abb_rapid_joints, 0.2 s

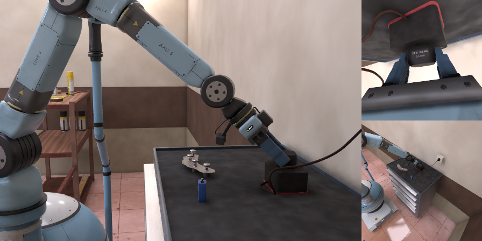R joints -69 24 1 104 -3 6 3, 434 728 77, 25 67 -70, -94 35 0, 53. Camera 1245 386 318, -98 11 -18, 11 99 0
MoveAbsJ [-68.8,24.5,0.8,104.0,-3.4,5.9,3.1], vmax, fine, tool0;
g_MoveTo 53.0;

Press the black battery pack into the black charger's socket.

MoveAbsJ [-68.9,25.2,0.7,104.0,-3.4,5.2,3.2], vmax, fine, tool0;
g_MoveTo 43.1;
